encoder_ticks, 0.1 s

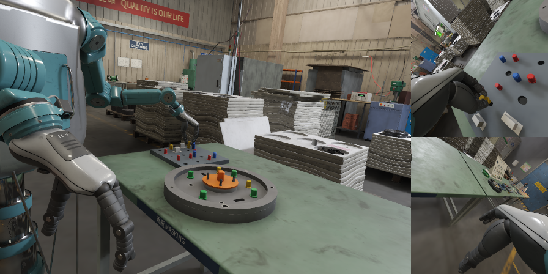R joints 19 11 -11 121 6 -96 15, 473 -206 137, 0 0 -100, 100 0 0, 96, tips 15 -12 123, 21 106 124, 4 106 125. L joints -30 35 49 102 42 -59 10, 256 639 63, 0 0 -100, -79 -62 0, 6, tips 15 -36 124, 24 -56 126, 7 -58 125. Torso joints 352. Base. Camera 694 -434 342, -31 93 -21, 94 34 9
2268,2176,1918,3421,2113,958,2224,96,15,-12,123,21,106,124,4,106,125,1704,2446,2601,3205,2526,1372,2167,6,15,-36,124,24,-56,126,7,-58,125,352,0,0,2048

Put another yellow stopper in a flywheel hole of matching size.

2267,2176,1918,3419,2113,961,2224,96,15,-12,123,21,106,124,4,106,125,1685,2466,2606,3276,2541,1328,2192,0,16,-47,121,23,-49,123,6,-52,123,353,0,0,2048
